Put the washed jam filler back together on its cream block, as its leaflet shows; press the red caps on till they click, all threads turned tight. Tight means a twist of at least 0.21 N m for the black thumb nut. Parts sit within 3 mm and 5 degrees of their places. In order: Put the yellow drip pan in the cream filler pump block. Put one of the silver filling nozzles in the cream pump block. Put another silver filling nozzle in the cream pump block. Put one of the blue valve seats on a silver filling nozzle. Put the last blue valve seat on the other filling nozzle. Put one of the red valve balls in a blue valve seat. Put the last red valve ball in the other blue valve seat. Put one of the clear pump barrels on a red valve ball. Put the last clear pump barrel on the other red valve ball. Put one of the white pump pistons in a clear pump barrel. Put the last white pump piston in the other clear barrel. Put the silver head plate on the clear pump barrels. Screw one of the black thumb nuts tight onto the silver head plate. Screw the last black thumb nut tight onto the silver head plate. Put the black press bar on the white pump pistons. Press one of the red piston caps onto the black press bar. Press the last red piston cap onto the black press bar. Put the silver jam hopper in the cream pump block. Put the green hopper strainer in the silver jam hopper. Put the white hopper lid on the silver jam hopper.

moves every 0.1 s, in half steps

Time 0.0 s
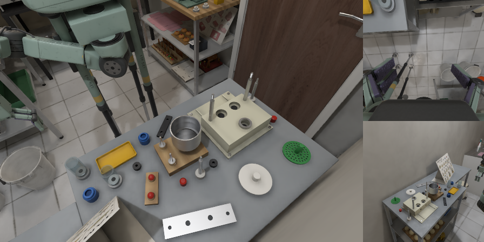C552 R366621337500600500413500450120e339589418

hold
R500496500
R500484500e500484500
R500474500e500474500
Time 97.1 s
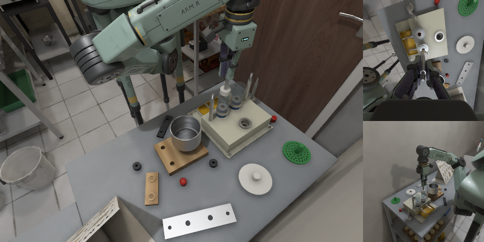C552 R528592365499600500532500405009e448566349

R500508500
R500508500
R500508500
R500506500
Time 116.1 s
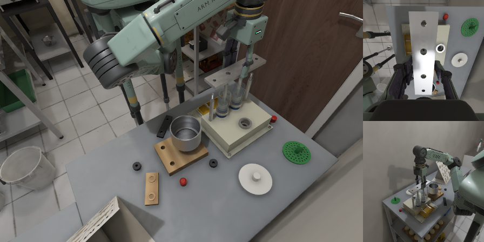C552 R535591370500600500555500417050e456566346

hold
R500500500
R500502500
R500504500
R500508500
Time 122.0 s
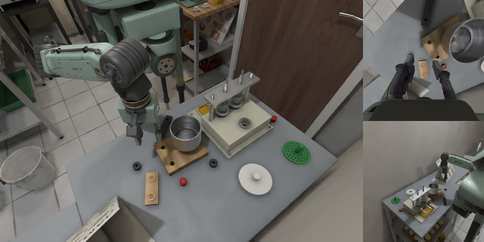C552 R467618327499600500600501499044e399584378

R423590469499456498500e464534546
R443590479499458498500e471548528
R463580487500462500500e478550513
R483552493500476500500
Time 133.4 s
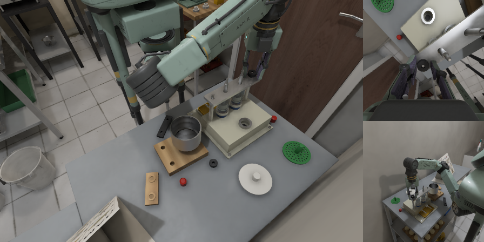C552 R552605382500600500400500496034e479577339

R500500500500380500500e508508497
R500500500500384500500e503500500
R500500500500382500500e503502500
R502500499500382500500e503500500
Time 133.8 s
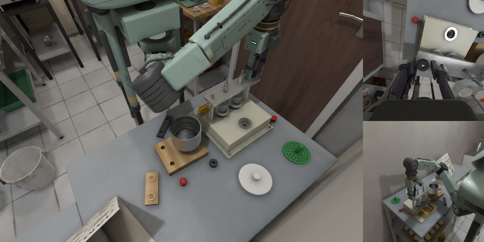C552 R552605382500600500439500421034e481579338

R500500500500380500500e501496502
R500500500500380500500e497494502
R500500500500382500500e501498502
R500500500500384500500e503500500
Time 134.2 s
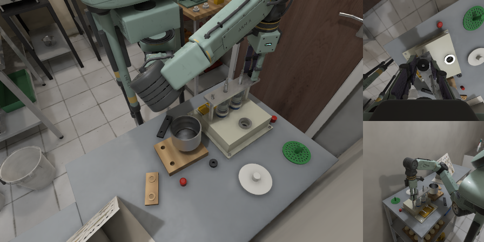C552 R552605381500600500511500401034e480579338

R500500500500384500500e503500500
R500500500500380500500e504504499
R501500502500382500500e503502500
R501500502500382500500e498498501
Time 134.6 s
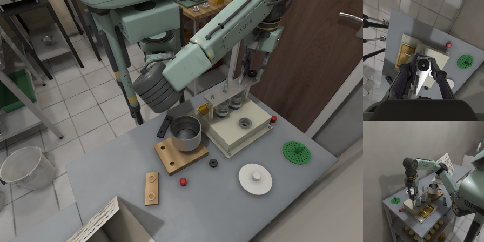C552 R552605382500600500582500443034e481579338

R500500500500380500500e497494502
R500500500500380500500e496496501
R500500500500380500500e503504498
R500500500500382500500e503506498
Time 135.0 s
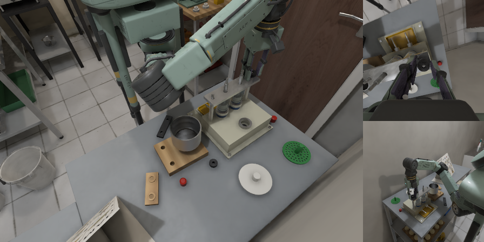C552 R552605382500600500597500526034e481579338

R500500500502380499500e497500500
R500500500502382499500e494494502
R498500501500382500500e494494502
R498502501500382500500e508510497
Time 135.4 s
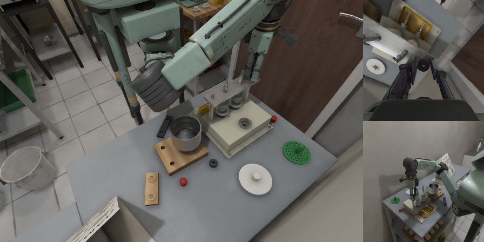C552 R552605382500600500532500595034e481578339

R500500500500392500491e525532490
R500500500500432500500
R500500500500484500500
R500500500500544500500e481474508
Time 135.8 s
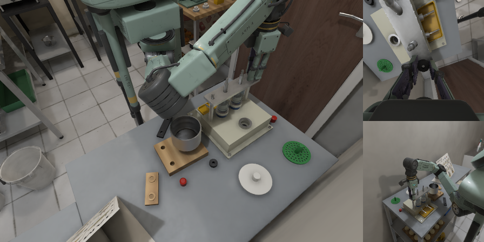C552 R552605382500600500483500599026e484583337

R500500500500592500497
R500500500500614500500e457436526
R500500500500620500500
R500500497498622501500e477462519
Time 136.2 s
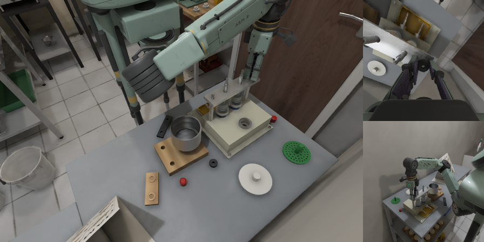C552 R552605382500600500555500584026e476571342

R500500497498620501500e495490506
R500500497500620500500e500502500
R500500497500618500500e500504497
R500500497500620500500e503504498
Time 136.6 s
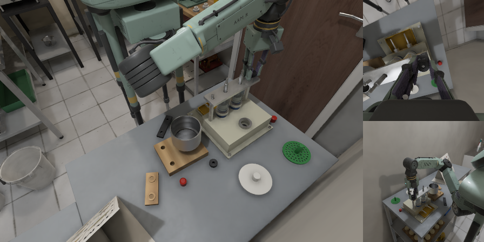C552 R552605382500600501599500512026e475570342

R498500497498620501500e503504498
R498500497498622501500e502502499
R498500497498620501500e500500500
R498500497500618500500e497500500
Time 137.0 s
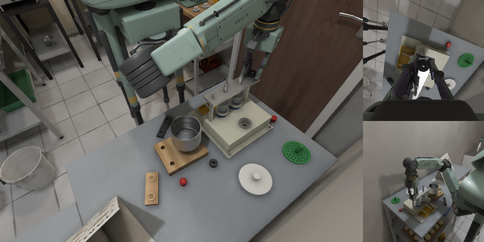C552 R552605382500600500573500432026e475571342

R498500497500622500500e496498501
R496500498500620500500e497496502
R496500498498622501500e498498501
R496500498500620503500e500500500
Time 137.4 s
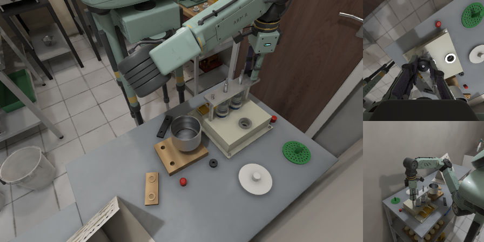C552 R552605382501600500494500400026e475570342

R496500498501620502500e498498501
R497500500500618500500e498498501
R497500500498620501500e500500500
R497500500498622501500e502502499
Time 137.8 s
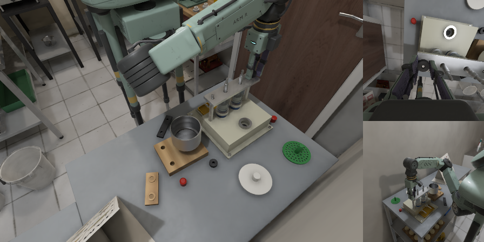C552 R552605381500600500419500442026e474570342

R497500500500618500500e502504499
R497500500500622500500e500504497
R498500501500622500500e497494502
R498500501500620500500e491486509
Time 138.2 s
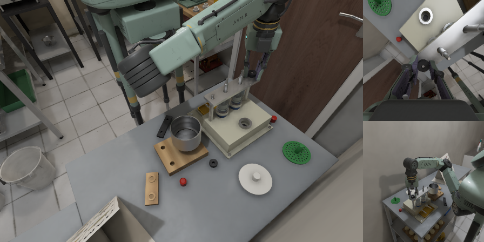C552 R552605382500600500403500524026e474570342

R498500501500614500500
R498500501501574502500
hold
R500500500500504500500
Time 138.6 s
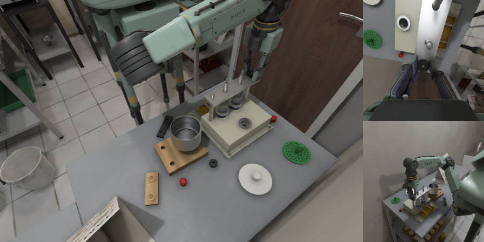C552 R552605382500600500430500571026e472565346

hold
hold
R499500498500450500507
R499500498500402500500
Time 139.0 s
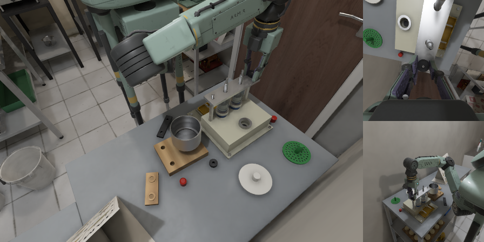C552 R552605382500600500422500562026e473567344

R500500500500380500500
R500502500500380500500e540556474
R500502500498378501500e528536485
R500500500498380501500e512510496
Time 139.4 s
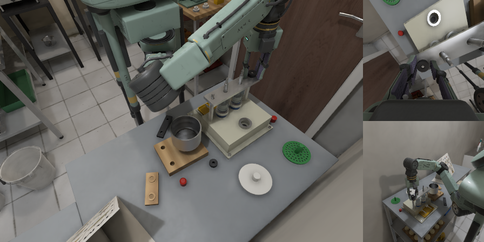C552 R552605381500600500402500478033e480579338

R500500500500382500500e501498502
R500500500501382502500e497494502
R500500500500380500500e498496501
R500500500500380500500e506506498
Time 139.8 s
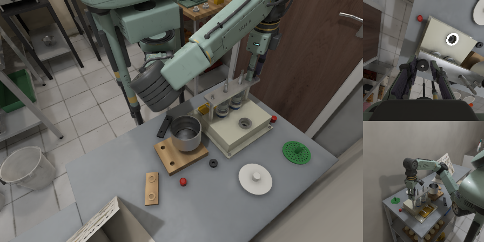C552 R552605381500600500454500411033e480578338

R500500500500380500500e506506498
R502500499500380500500e501498502
R503500500500382500500e497492502
R501500502500380500500e497494502
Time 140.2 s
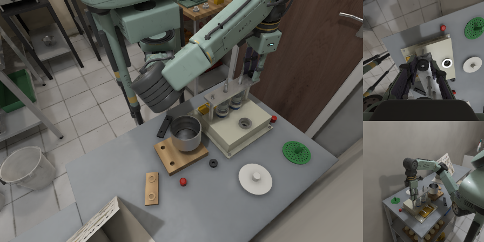C552 R552605381500600500538500407033e481579338

R500500500500378500500e504504499
R500500500500380500500e503508498
R500500500500378500500e502502499
R501500502500380500500e497494502
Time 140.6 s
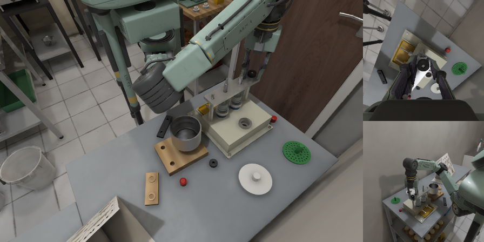C552 R552605381500600500596500471033e481579338

R501500502500382500500e495492503
R500500500500378500500e502502499
R498498501500380500500e503506498
R498500501500382500500e502502499
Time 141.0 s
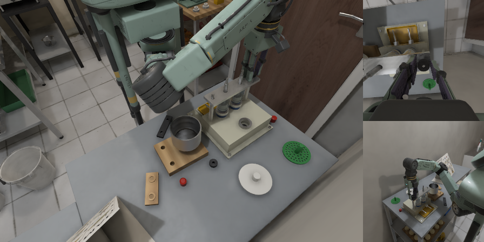C552 R552605382500600500584500555033e481579338

R500500500500380500500e498498501
R500500500500380500500e494494502
R500500500500378500500e505510497
R498500501500388500491e507512495
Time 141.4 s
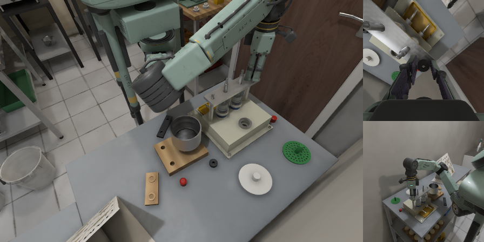C552 R552605382500600500513500599033e481580338

R500502500501428502500e503506498
R499500498500484500500
R500500500500544500500e480474510
R500500500500590500500e465448520
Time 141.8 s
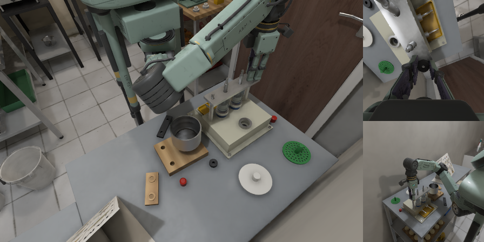C552 R552605382500600500493500600026e480578339

R500500500500616500500
R500500500500622500500e474462519
R502500499500622500500e493488507
R500500497500620500500e503500500
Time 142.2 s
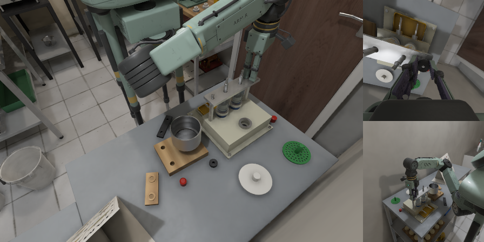C552 R552605382500600500563500578026e475570342

R500500497498622501500e503504498
R500500497498622501500e503504498
R500500497500620500500e500502500
R499500496500622500500e497500500
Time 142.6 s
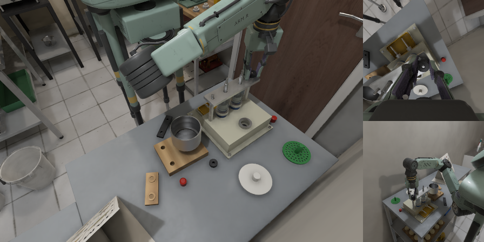C552 R552606382500600500600500490026e475571342

R498500497498620501500e498498501
R498500497498620501500e498498501
R498500497498618501500e498498501
R498500497500622500500e497500500
